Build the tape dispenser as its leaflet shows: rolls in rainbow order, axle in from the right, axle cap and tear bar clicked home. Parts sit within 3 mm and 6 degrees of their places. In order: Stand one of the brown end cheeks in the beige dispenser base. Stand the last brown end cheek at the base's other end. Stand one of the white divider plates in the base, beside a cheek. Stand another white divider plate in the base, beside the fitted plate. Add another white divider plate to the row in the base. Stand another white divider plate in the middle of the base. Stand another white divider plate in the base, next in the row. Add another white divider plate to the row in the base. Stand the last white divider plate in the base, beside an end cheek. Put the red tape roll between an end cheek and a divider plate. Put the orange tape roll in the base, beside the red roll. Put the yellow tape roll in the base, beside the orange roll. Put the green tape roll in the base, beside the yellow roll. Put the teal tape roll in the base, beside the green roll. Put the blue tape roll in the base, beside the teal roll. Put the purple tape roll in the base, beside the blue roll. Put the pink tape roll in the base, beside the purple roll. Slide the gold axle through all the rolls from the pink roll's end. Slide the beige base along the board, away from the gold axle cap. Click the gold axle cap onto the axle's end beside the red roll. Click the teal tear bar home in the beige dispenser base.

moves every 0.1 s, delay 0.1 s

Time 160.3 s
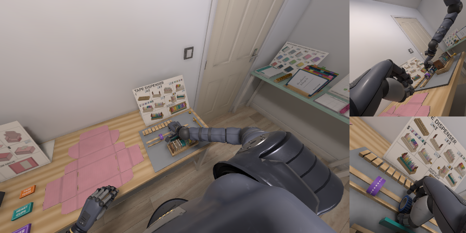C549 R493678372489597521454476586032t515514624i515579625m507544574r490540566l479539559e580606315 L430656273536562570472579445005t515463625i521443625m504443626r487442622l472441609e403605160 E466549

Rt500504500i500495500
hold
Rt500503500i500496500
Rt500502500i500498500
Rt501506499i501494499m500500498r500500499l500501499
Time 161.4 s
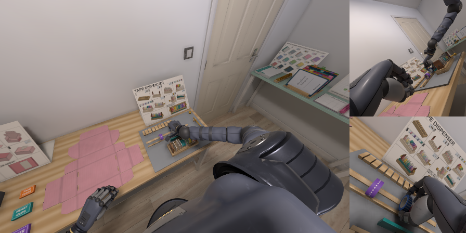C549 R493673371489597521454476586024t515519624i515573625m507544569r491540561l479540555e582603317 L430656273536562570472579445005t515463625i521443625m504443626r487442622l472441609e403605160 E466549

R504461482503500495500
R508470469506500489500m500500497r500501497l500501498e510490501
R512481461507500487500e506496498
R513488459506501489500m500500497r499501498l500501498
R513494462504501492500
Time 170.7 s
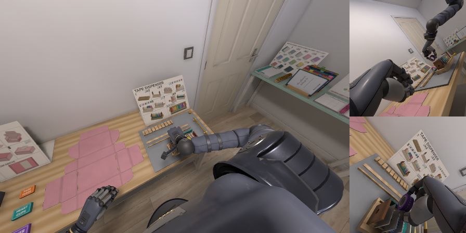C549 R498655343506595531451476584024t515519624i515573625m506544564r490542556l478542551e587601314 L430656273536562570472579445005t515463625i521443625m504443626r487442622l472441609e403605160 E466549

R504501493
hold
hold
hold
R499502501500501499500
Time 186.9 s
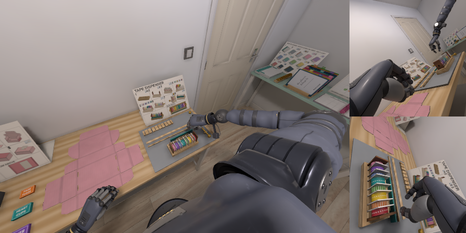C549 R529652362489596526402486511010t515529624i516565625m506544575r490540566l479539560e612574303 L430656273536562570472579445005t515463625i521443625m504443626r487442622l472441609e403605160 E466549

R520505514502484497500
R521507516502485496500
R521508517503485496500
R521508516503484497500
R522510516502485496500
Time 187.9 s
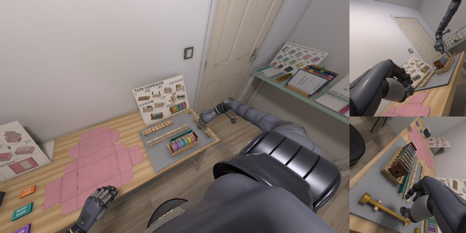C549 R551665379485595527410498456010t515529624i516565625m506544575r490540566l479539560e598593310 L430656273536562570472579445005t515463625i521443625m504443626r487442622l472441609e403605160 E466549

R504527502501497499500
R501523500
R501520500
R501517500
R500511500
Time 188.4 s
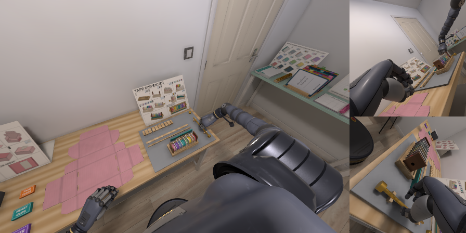C549 R553679380485595527412500452010t515529624i516565625m506544575r490540566l479539560e590600312 L430656273536562570472579445005t515463625i521443625m504443626r487442622l472441609e403605160 E466549

hold
hold
hold
R500500500t500502500
Rt500506500i500497501
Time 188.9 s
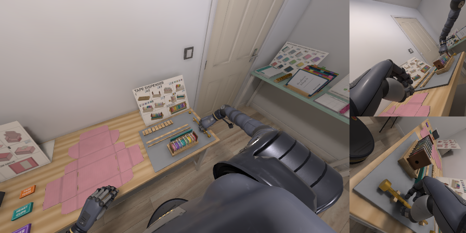C549 R553680380486595527412500453010t515529624i516565625m506544575r490540566l479539560e590600312 L430656273536562570472579445005t515463625i521443625m504443626r487442622l472441609e403605160 E466549

hold
Rt500505500i500496500
Rt500505500i500493500
Rt500505500
Rt500500499i501494500
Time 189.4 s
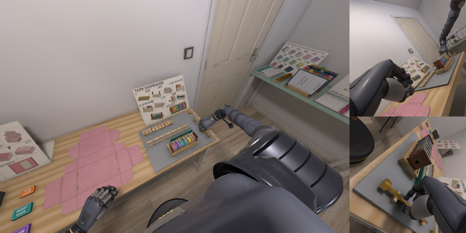C549 R553681380486595527412500453001t515535625i516559626m506544575r490540566l479539560e590600312 L430656273536562570472579445005t515463625i521443625m504443626r487442622l472441609e403605160 E466549

Rt500503499i501496499
Rt501508497i502491497m500500498r500500499l500500499
Rt501515496i502487495m500500497r500500497l500500497
Rt501517494i502486494m500500497l501500497
R498491499500501500500m500500497r500500497e509492499
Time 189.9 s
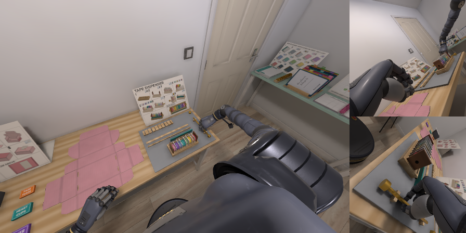C549 R553681380486595527412500453000t515536624i516556626m506544572r490540564l479539558e590600312 L430656273536562570472579445005t515463625i521443625m504443626r487442622l472441609e403605160 E466549

R494478497500503500500t502515495m500500497r500500497l501501497
R491464495500505500500i503485494m500500497
R487454492500507500500m500500497r500500497l500500498
R480455488500511500500m500500497r500500497l500500498
R472464483500515500500
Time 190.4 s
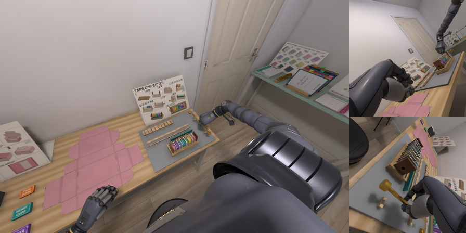C549 R548663377489595528408501462000t515537624i517556626m506544568r490540560l479540554e603587308 L430655273536562570472579445005t515463625i521443625m504443626r487442622l472441609e403605160 E466549

R466477480500517500500m500500497r500501497l500501498
R464489478500518500500e510476501
R466497478500518501500e504481505
R468499480500517501500i501486495m500501498r499501499l500501499e500491505
R469500480500516501500e497507500
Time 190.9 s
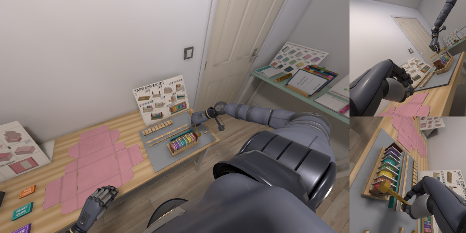C549 R530655366500595531400502494000t515537624i517556626m506544565r490541557l479541552e608576309 L430656273536562570472579445005t515463625i521443625m504443626r487442622l472441609e403605160 E466549

R468500480500516501500e495527491
R468500480500517501500r500502499e490544482
R468499480500518500500e482556475
R466499480500519500500e472560473
R464500479501519500500
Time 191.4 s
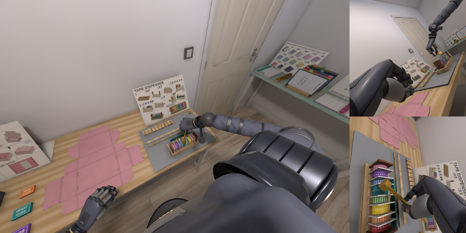C549 R512655355508595529403501526000t515537624i516557626m506545563r490543556l478542551e600600299 L430655273536562570472579445005t515463625i521443625m504443626r487442622l472441609e403605160 E466549

R463500478501519500500
R462500476500519500500
R460500474500519499500
R458500472501518499500
R456499470501518499500
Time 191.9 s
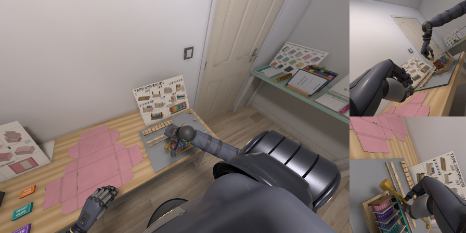C549 R491655341518595524419500559000t515537624i516557626m506545563r490543556l478542551e571626285 L430656273536562570472579445005t515463625i521443625m504443626r487442622l472441609e403605160 E466549

R455500469500517499500
R455500468500516500500e444513485
R455500468501515500500e451505502
R457503470501515500500e453502502
R463514473500514500500e458501490
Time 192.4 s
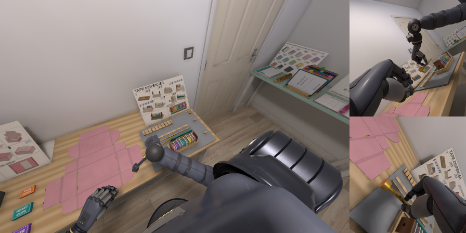C549 R466655324525595518442500581000t515537624i516557626m506545563r490543556l478542551e541633279 L430656273536562570472579445005t515463625i521443625m504443626r487442622l472441609e403605160 E466549

R471526478500511500500
R487534489500505500500
R503534499
R513522507e516501509
R515508509e517499518
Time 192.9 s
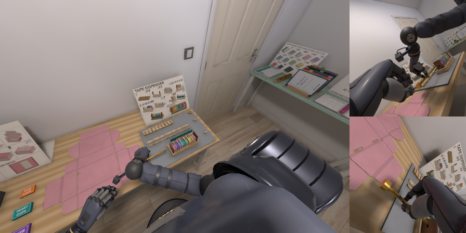C549 R458670317528595514453500588000t515537624i516557626m506545563r490543556l478542551e537633276 L430656273536562570472579445005t515463625i521443625m504443626r487442622l472441609e403605161 E466549

R509501505e511499512
R503500501e503500504
R500500499500501500500e500500501
Re499500500
hold
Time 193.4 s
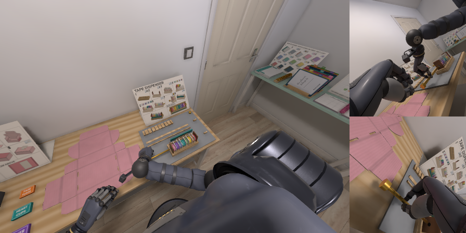C549 R461671319527595514454500589000t515537624i516557626m506545563r490543556l478542551e540633279 L430656273536562570472579445005t515463625i521443625m504443626r487442622l472441609e403605160 E466549

hold
hold
R502499501
R503499503
R505499504
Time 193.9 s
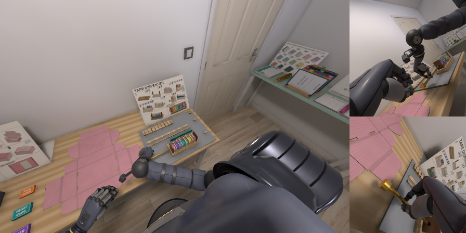C549 R462671319527595514454500589000t515537624i516557626m506545563r490543556l478542551e540633279 L430656273536562570472579445005t515463625i521443625m504443626r487442622l472441609e403605160 E466549

R506500504
R506500503
R506500503
R506499503
R505499503
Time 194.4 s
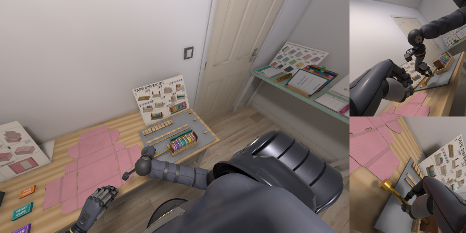C549 R465671321527595514454500589000t515537624i516557626m506545563r490543556l478542551e543633280 L430656273536562570472579445005t515463625i521443625m504443626r487442622l472441609e403605160 E466549

R503500502t503515495
hold
hold
hold
R507500503
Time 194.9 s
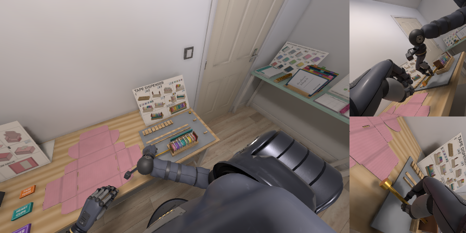C549 R466671322527595514454500589000t516537624i516557626m506545563r490543556l478542551e544633280 L430655273536562570472579445005t515463625i521443625m504443626r487442622l472441609e403605160 E466549

R514500507e515497510
R516500508e517496512
R516500509
R516500508
R516499508
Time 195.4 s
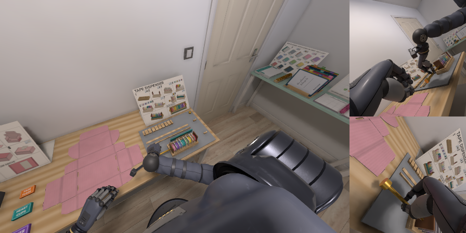C549 R473671325527595514454500589000t516537624i516557626m506545563r490543556l478542551e552631283 L430656273536562570472579445005t515463625i521443625m504443626r487442622l472441609e403605160 E466549

R515500508500499500500
R515500508
R517500509
R516500508
R515500508
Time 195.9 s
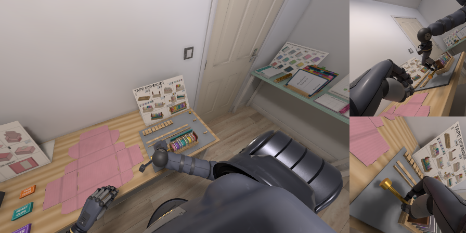C549 R482671330527595514453500588000t516537624i516557626m506545563r490543556l478542551e561629285 L430656273536562570472579445005t515463625i521443625m504443626r487442622l472441609e403605160 E466549

R514500507
R508500504
hold
hold
hold
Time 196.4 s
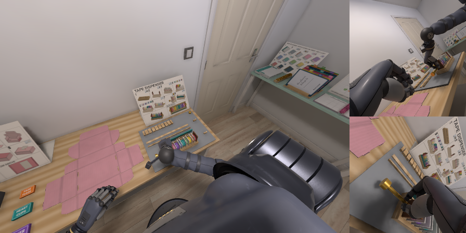C549 R487671332527595514453500588000t516537624i516557626m506545563r490543556l478542551e564628286 L430656273536562570472579445005t515463625i521443625m504443626r487442622l472441609e403605160 E466549

Rt501507498i501492498
Rt499500500i500499500
Rt500499500i500501500
Rt500497500i500503500
Rt501497499i500504499
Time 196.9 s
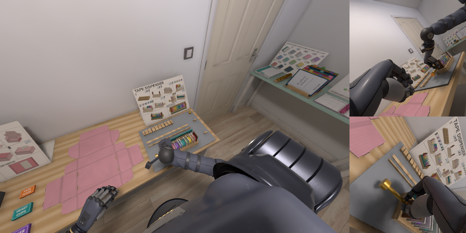C549 R487671332527595514453500588001t515535625i516558626m506545563r490543556l478542551e564628286 L430656273536562570472579445005t515463625i521443625m504443626r487442622l472441609e403605160 E466549

hold
Rt500498500m500500502r500499502l500499501
Rm500501504r500498505l500498504
R498494498m500500505r500499504l500499503
R493484496t499500500m500499508r500498506l501499505
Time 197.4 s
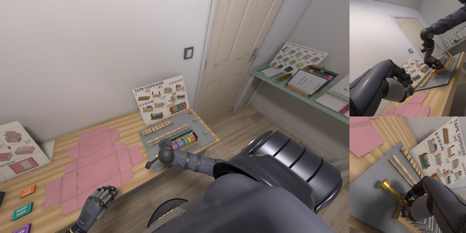C549 R487671332527595514453500588006t516532624i516562625m506545565r490542558l478540553e564628286 L430656273536562570472579445005t515463625i521443625m504443626r487442622l472441609e403605160 E466549

R481482490501500498500t499505500i500496500m500498508r500499506l501499505e479505503
R466488483502500496500r500499505e462508500
R458495478502500494500t500505500i500495500e451509495
R457500477503501494500t500502499e450506492
R467508483503501496500t501507498i501493498m500500498r500500499l500500499
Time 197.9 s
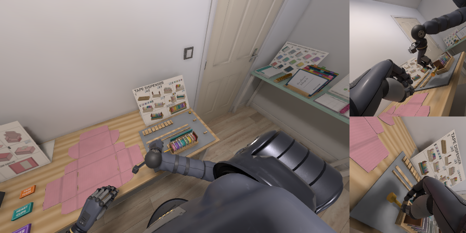C549 R471665324533593517453500588000t515537624i516558625m506543574r490540566l479539559e544632284 L430656273536562570472579445005t515463625i521443625m504443626r487442622l472441609e403605160 E466549

R484517491501500498500t500502499i500498499m500500499r500500501l500500501
R498519498t500506499i501494498m500500498r500500499l500500499
R507511504t501509497i502491497m500500497r500500497l501500497
R511504506t501511496i502489496r500500497l501501497
R512501506t499496501i499504501m500500502r500500502l500500502
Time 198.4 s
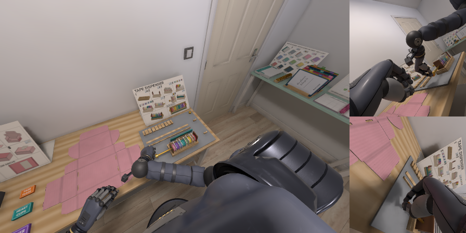C549 R466671322536591519454500589000t516542623i517552624m506543571r490540564l479539557e541632283 L430656273536562570472579445005t515463625i521443625m504443626r487442622l472441609e403605160 E466549

R512500506i499504501r500500502l500500502
R514500507m500500502r500500502
R517500509t500498501m500500501r500500501l500500501
R521501512t497499500
R522501512t497505499i500496499m500500499r500500499l500500499
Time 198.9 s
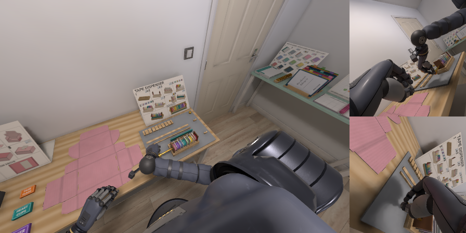C549 R474671326535592518453500588000t518539624i516555625m506543574r490540566l479539559e550632285 L430656273536562570472579445005t515463625i521443625m504443626r487442622l472441609e404605161 E466549

R522501512t498510497i502491497m500500497r500500497l501500497
R522501512t498512496i502489496e519495508
R521500511t497508497i501492497m500500497r500500497l501501497
R519501510t497505498i500495498m500500497r500500497
R514500508t497503499i500496499m500500497l500500498
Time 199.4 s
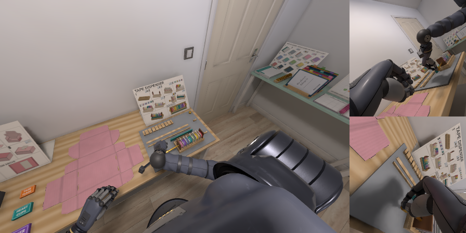C549 R483672330535592518453500588000t519542623i517553624m506543571r490540563l479539556e558630287 L430656273536562570472579445005t515463625i521443625m504443626r487442622l472441609e403605160 E466549

R509500505t497502499i500498499m500500497r500500497l500500498
Rt497501499m500500497
R503500502t497500500i500499500m500501498r500501499l500501499
Rt497501500m500501500l500501500
Rt497506498i501495498
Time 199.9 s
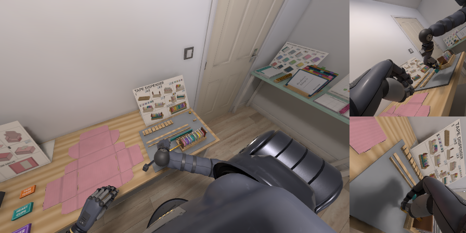C549 R486672332536592518453500588000t519541623i517553624m507544566r490540559l479540553e561629287 L430656273536562570472579445005t515463625i521443625m504443626r487442622l472441609e403605160 E466549

Rm500500499r500501498l500501499
Rt497504498i501496498m500500498
Rt496502499i500497499
R502501501501500499500t497504499i501496499
R500501500502499496500t497506498i501494498r499501499
